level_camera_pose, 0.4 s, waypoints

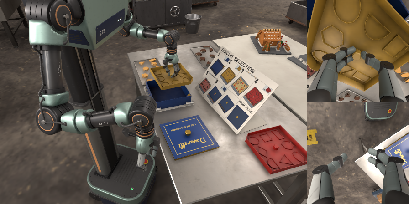R -44 637 429, 0 100 0, 36 0 93, 50, tips 0 -34 145, 12 33 146, -12 33 146. L 83 710 1086, 0 100 0, -78 0 63, 12, tips 0 15 145, 12 -13 146, -12 -16 147. Base. Camera 822, -2 65 76, 100 4 0
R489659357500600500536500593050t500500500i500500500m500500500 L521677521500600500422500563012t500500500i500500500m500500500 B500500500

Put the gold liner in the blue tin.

R489659357500600500536500593049 L514682503509600497428509569000t500494498i500503499m500508497
